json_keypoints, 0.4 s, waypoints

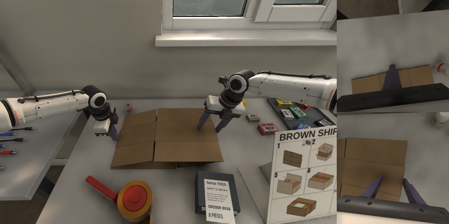R 591 -173 74, 13 19 -97, -1 -98 -20, 72. L 589 239 14, 13 -1 -99, 99 1 13, 0. Base. Head 0 43. Camera 153 -1 576, 73 0 -68, 0 -100 0
{"right": {"points": [575.2, -195.7, 190.5, 591.6, -127.2, 82.9, 591.0, -217.9, 64.8]}, "left": {"points": [573.6, 240.2, 132.7, 599.3, 239.2, 15.0, 579.4, 238.9, 12.4]}, "base": [0.0, 0.0, 0.000], "head": [-0.001, 0.749]}

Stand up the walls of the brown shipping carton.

{"right": {"points": [574.9, -172.6, 237.0, 591.2, -102.1, 131.3, 591.0, -189.4, 111.0]}, "left": {"points": [572.6, 238.0, 132.5, 598.2, 233.8, 14.9, 578.3, 233.7, 12.3]}, "base": [-0.1, 0.1, 0.000]}
